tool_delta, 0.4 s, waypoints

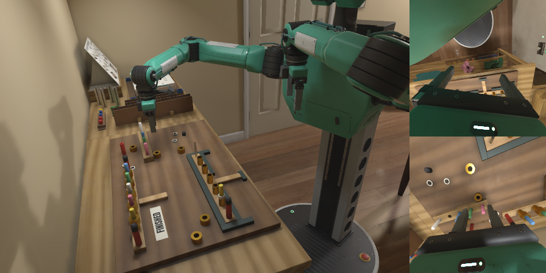R -245 511 1003, 0 100 -1, 14 -1 -99, 46. L 266 384 881, 1 100 1, -6 1 -100, 110. Base. Camera 678, -4 50 87, 100 8 0

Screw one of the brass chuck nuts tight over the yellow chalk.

R404436542500500521500 L500500500 B500500500
